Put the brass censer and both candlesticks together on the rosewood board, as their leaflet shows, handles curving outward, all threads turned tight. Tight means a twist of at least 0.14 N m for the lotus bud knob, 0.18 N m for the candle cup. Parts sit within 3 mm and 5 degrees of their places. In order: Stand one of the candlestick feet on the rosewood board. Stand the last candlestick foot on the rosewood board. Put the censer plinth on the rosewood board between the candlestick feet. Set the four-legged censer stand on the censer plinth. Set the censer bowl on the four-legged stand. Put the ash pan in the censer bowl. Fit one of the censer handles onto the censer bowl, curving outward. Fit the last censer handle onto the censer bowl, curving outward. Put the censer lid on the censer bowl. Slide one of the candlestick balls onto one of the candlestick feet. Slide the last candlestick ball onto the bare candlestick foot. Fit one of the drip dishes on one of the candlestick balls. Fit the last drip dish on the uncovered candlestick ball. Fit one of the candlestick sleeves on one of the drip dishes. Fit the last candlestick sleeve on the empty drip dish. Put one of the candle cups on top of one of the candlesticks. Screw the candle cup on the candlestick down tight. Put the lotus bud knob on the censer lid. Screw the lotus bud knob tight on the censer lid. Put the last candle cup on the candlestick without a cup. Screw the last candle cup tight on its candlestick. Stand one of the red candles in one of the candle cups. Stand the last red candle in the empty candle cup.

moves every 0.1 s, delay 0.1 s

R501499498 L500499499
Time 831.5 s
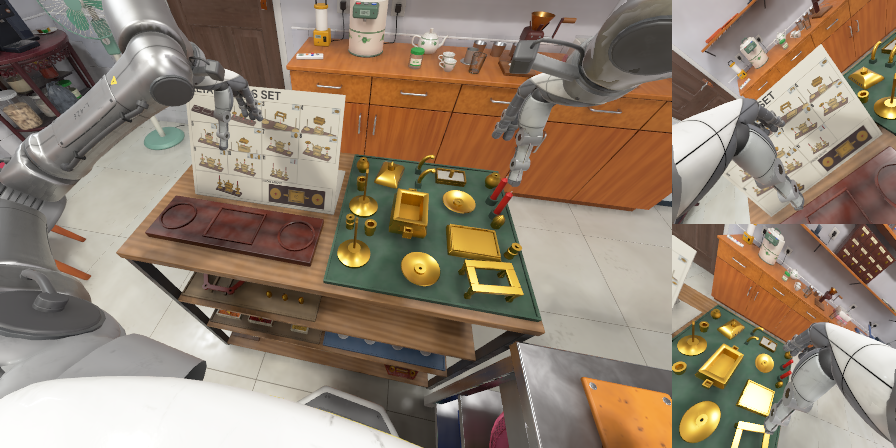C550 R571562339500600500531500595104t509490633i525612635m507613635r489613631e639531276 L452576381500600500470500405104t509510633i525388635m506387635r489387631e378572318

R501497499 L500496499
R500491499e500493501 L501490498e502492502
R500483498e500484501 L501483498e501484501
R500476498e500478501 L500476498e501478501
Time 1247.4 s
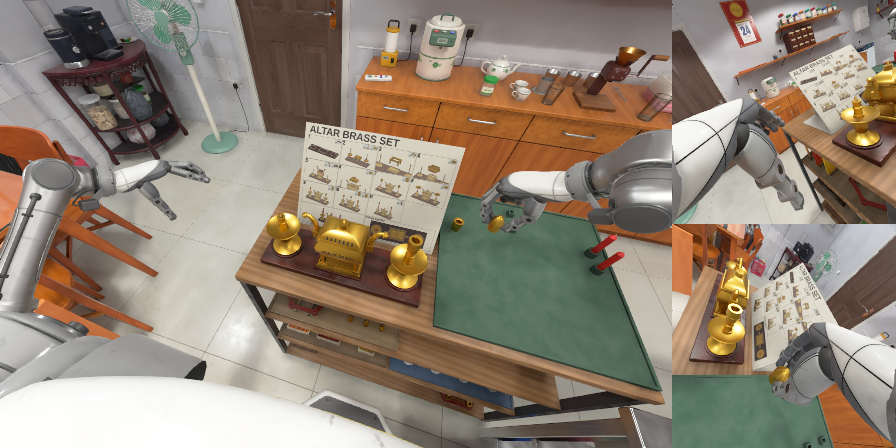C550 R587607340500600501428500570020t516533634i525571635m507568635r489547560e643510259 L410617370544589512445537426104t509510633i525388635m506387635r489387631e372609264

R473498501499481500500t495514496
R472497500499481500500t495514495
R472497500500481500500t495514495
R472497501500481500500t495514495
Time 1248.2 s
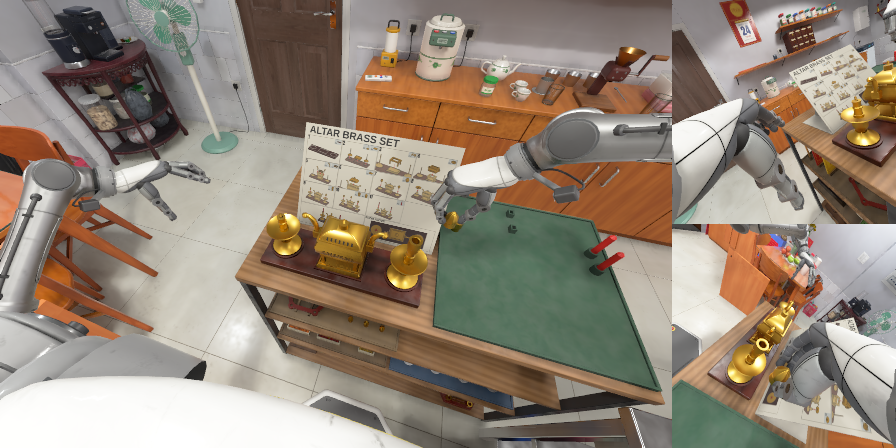C550 R564605342500600501403500524020t516533633i526571635m507568635r489547560e638518274 L410617370544589512445537426104t509510633i525388635m506387635r489387631e372609264

R473497501500481500500t495514496
R473497501500481500500t495514496
R473497501500481500500t495514496e479511527
R473498501500481500500t495514496e477510527
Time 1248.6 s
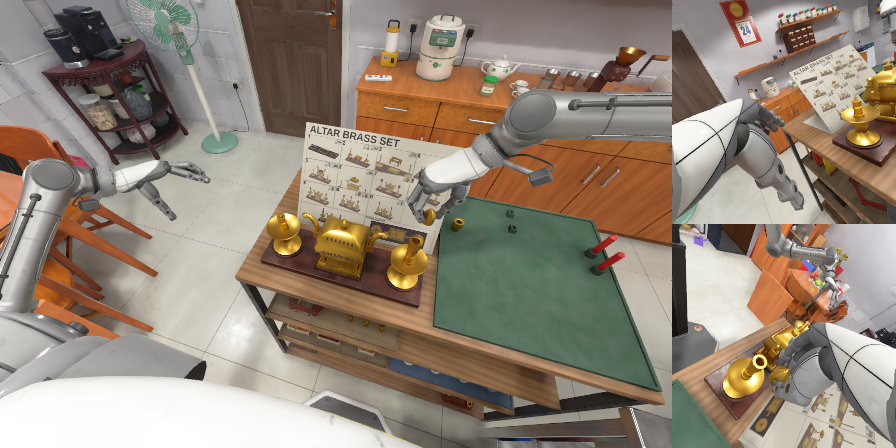C550 R552604343500600501400500495020t516533634i526571635m507568635r489547560e632524284 L410617370544589512445537426104t509510633i525388635m506387635r489387631e372609263

R473497501500481500500t494514496e476510526
R473497501500481500500t494514495e474511526
R472497501500481500500t494514495e472510525
R472497501500482500500t494514495e471510524
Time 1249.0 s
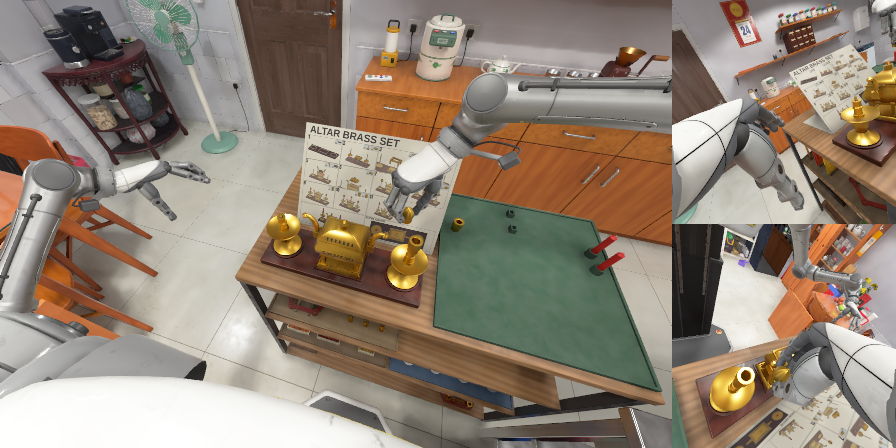C550 R540603345500600501406500467020t516533633i526571635m507568635r489547560e622527295 L410617370544589512445537426104t509510633i525388635m506387635r489387631e372609263

R473497501500482500500t494514496e469508523
R473497501500481500500t494514496
R473497501500481500500t494514496
R472497501500481500500t494514496
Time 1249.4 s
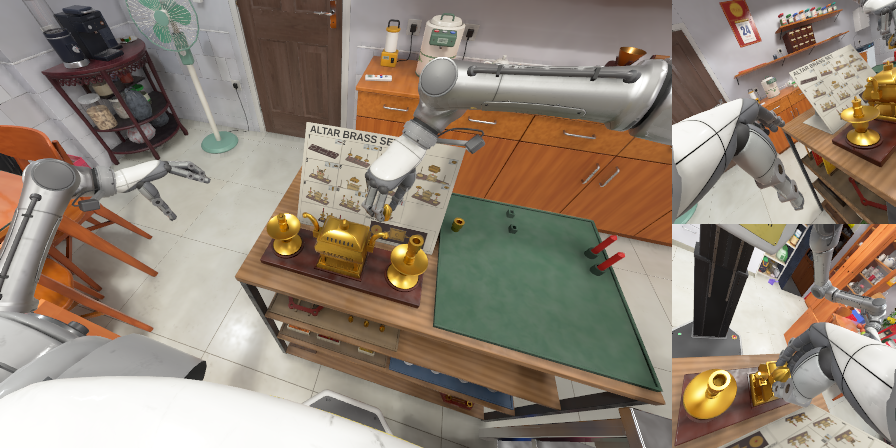C550 R528602346500600500418500442020t516533633i526571635m507568635r489547560e610531304 L410617370544589512445537426104t509510633i525388635m506387635r489387631e372609263

R473497501500481500500t494514496
R473497501500481500500t494514496e459503517
R473497500500481500500t494514496
R473498500501482500500t494514496
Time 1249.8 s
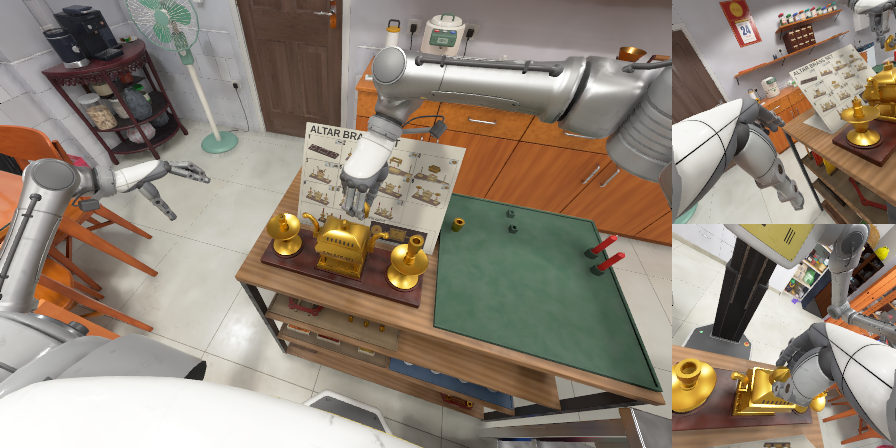C550 R516602347500600500438500422020t516533634i526571635m507568635r489547560e595534312 L410617370544589512445537426104t509510633i525388635m506387635r489387631e372609263

R480503500501486499500t494514496
R487508500501491499500t494514496
R495508499500496500500t494514496
R500504499t494514496
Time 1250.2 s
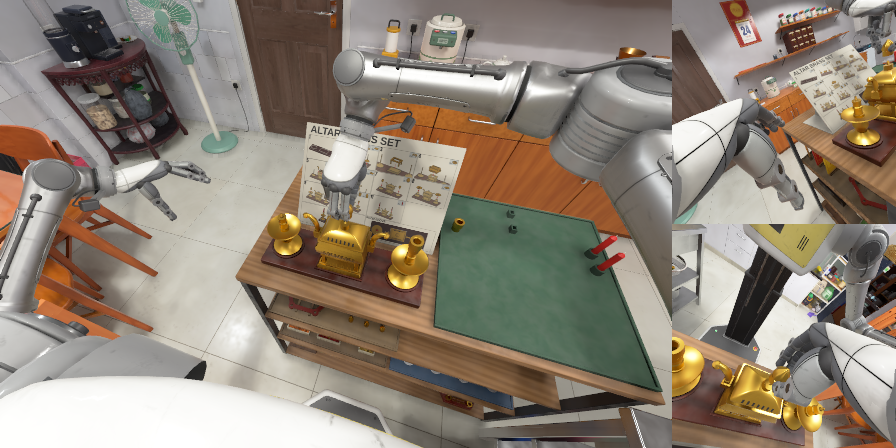C550 R509604347500600500453500412020t516533634i526571635m507568635r489547560e582536316 L410617370544589512445537426104t509510633i525388635m506387635r489387631e373609263

R502501499t494514495
Rt494514495
R500499498t494514496
Rt494514496
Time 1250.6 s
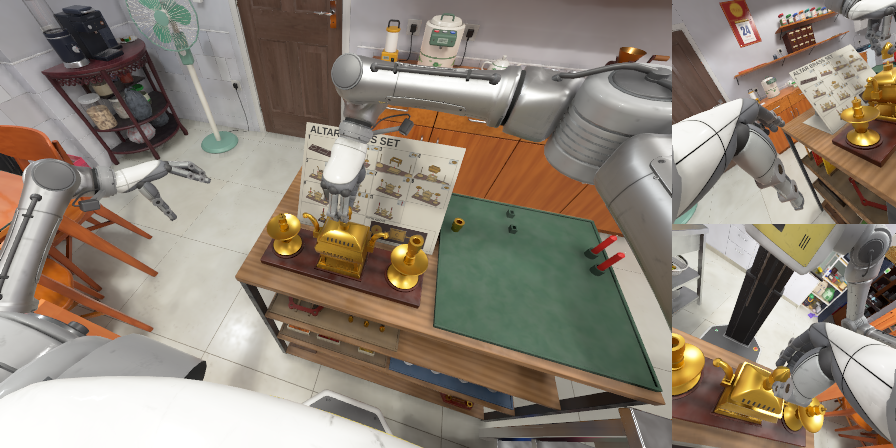C550 R508605347500600500453500411020t516533633i526571635m507568635r489547560e581538316 L410617370544589512445537426104t509510633i525388635m506387635r489387631e373609263

Rt494514496
Rt494514496
Rt494514496
Rt494514496
Rt494514496
Rt494514496
Rt494514496
R502499498t494514496
Rt494514496
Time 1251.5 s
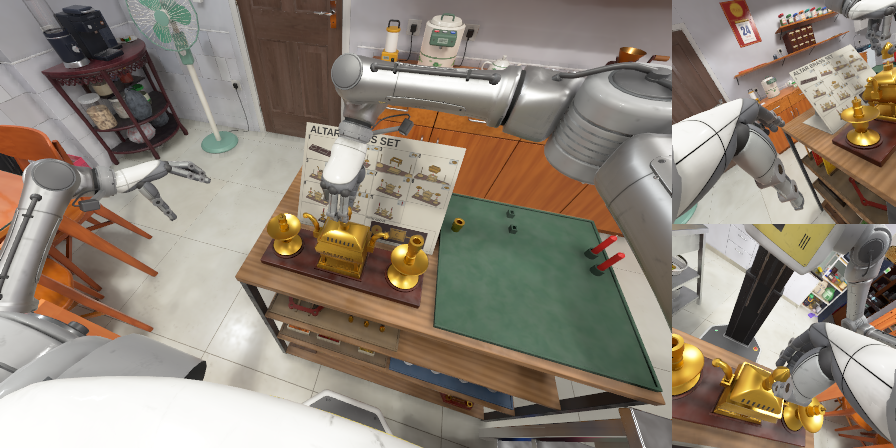C550 R508605347500600500453500412020t516533634i526571635m507568635r489547560e581538316 L410617370544589512445537426104t509510633i525388635m506387635r489387631e373609263

Rt494514496
Rt494514496
Rt494514496
R500500499t494514496
R500503499t494514496
R500504499t494514496m499487494
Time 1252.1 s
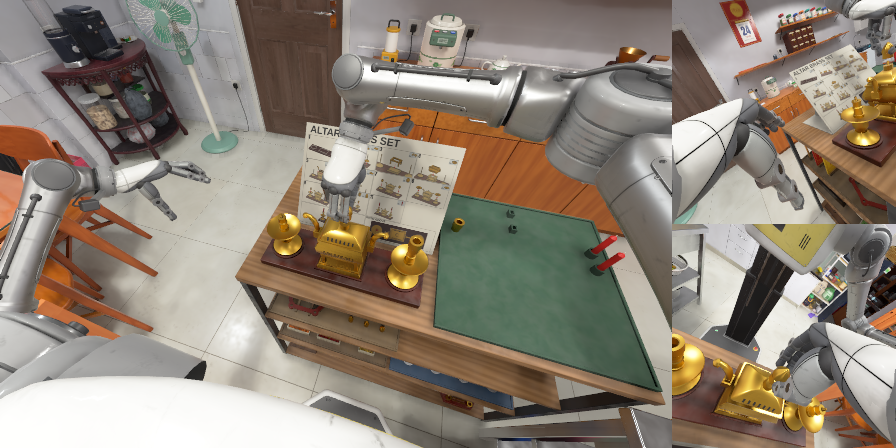C550 R509605347500600500453500412020t516533634i526571635m507568635r489547560e581538316 L410617370544589512445538426104t509510633i525388635m506387635r489387631e373609263

R500504499t494514496
R501504499t494514496
R501505498t494514495i501499499
R501504498t494514495
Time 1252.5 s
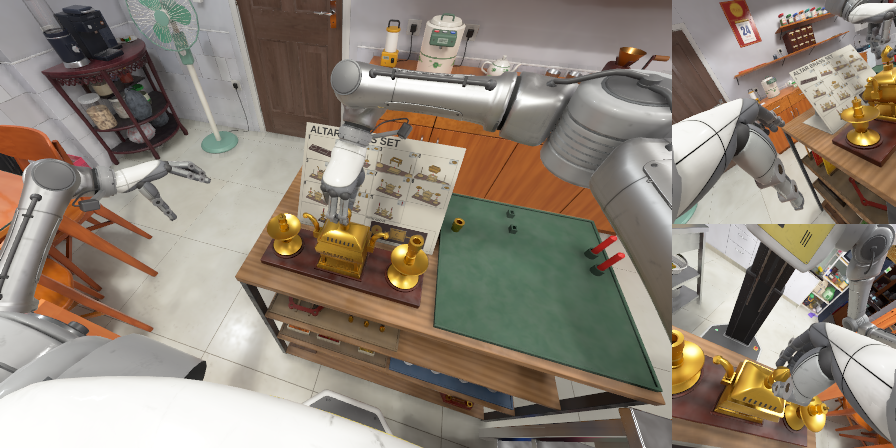C550 R508607348500600500453500412020t516533634i526571635m506567635r489547560e581539316 L410617370544589512445537426104t509510633i525388635m506387635r489387631e373609263

R501504498t494514496
Rt494514495
Rt494514496i498496499m501488495
Rt494514496
